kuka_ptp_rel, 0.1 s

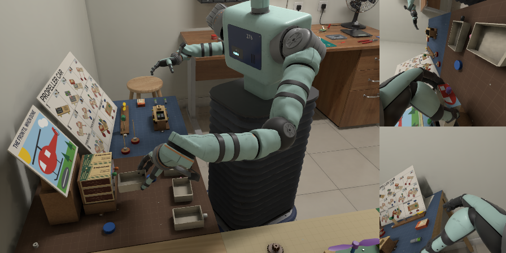R joints -45 24 37 121 133 -50 16, 244 -421 91, 55 78 -30, 80 -59 -5, 81, tips 13 -10 103, 18 89 104, 3 90 105. L joints 51 38 -13 64 114 -94 -85, 627 234 78, 55 -20 -81, 34 94 0, 47, tips 13 -8 104, 18 -67 105, 4 -68 105. Torso joints 227. Base. Camera 843 856 637, -43 -74 -52, -86 51 -1

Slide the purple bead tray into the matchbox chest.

R: PTP_REL {A1 -0.02, A2 -0.04, A3 0.03, A4 0.00, A5 0.06, A6 -0.05, A7 -0.04}
L: PTP_REL {A1 -0.05, A2 0.03, A3 0.00, A4 0.13, A5 0.00, A6 0.01, A7 0.06}
L: GRIP(32.1)
